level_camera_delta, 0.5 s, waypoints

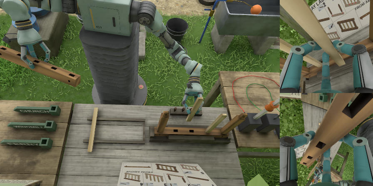R -439 678 554, 12 87 -48, 35 42 84, 44, tips 0 -36 147, 23 14 145, -22 14 145. L 304 881 414, -7 28 -96, -100 3 8, 25, tips 0 25 147, 15 -11 145, -15 -11 146. Base. Camera 1849, 2 86 51, 100 -3 0

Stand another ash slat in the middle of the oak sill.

R500499500500500500485t500518494i498489497m501488497 L528516452500496502485t500490497i499505499m502507498 B500500500
